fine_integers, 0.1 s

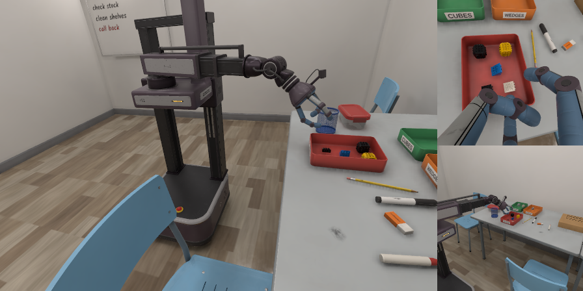R 281 754 152, 23 73 -64, 83 -49 -26, 44, tips 0 29 102, 26 15 147, -26 15 147. Camera 1057 650 455, -83 -31 -47, -31 95 -8
28087,75376,15226,-21477,-10706,-7704,4361,0,2852,10248,2645,1509,14669,-2642,1512,14668

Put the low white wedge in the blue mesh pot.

28157,75557,14263,-21744,-11448,-7628,4294,0,2842,10254,2627,1495,14661,-2627,1496,14661
